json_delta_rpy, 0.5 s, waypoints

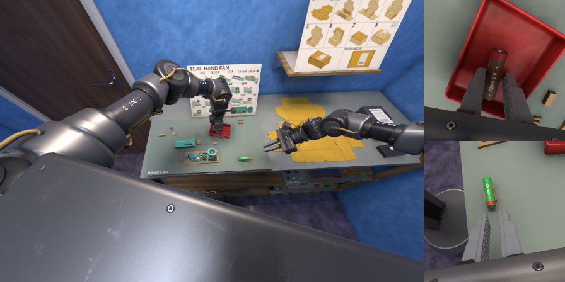R 497 -149 120, -22 67 -71, 95 32 0, 13. L 600 119 40, -1 0 -100, -95 -32 1, 23. Base. Head 15 59. Camera 116 18 722, 50 14 -86, 27 -96 0

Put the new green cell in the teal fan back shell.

{"right": {"position": {"x": 0.0, "y": 0.0, "z": -0.1}}, "left": {"position": {"x": -1.9, "y": -0.6, "z": 17.4}, "rotation": {"roll": -0.1, "pitch": 0.1, "yaw": 0.0}}, "base": {"forward": -0.1, "left": 0.0, "turn_left": 0.0}}
